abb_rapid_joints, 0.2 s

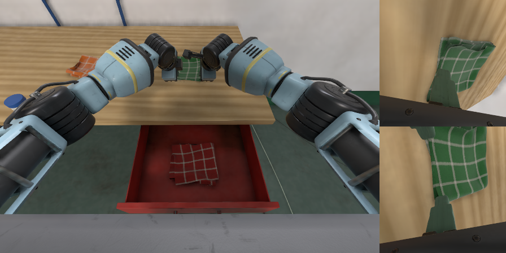R joints 104 6 -77 48 55 -55 -49, 767 -51 855, 57 17 -80, 81 2 59, 0. L joints 102 6 -71 48 51 -58 -50, 767 58 854, 57 -15 -81, 82 -1 58, 0. Torso joints 384. Base. Head 0 55. Camera 195 0 1275, 57 0 -82, 0 -100 0
T_ROB_R: MoveAbsJ [104.2,6.5,-76.7,47.8,54.8,-55.5,-49.2], vmax, fine, tool0;
T_ROB_R: g_MoveTo 0.0;
T_ROB_L: MoveAbsJ [102.1,6.5,-71.4,48.2,50.5,-58.2,-50.2], vmax, fine, tool0;
T_ROB_L: g_MoveTo 0.0;
Set_torso [383.8];
Set_base [0.0,0.0,0.0];
Set_head [0.0,55.0];

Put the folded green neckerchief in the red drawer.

T_ROB_R: MoveAbsJ [104.2,7.0,-76.8,48.9,54.6,-55.8,-48.6], vmax, fine, tool0;
T_ROB_R: g_MoveTo 0.3;
T_ROB_L: MoveAbsJ [102.1,6.8,-71.4,49.1,50.3,-58.5,-49.7], vmax, fine, tool0;
T_ROB_L: g_MoveTo 0.3;
Set_base [47.0,7.8,-0.2];
